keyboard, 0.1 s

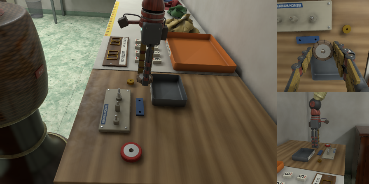R 44 345 546, -2 100 -1, -2 1 100, 54. Camera 1204, 4 61 79, 100 -6 0

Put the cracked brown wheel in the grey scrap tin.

> d20 f1 w7 x6
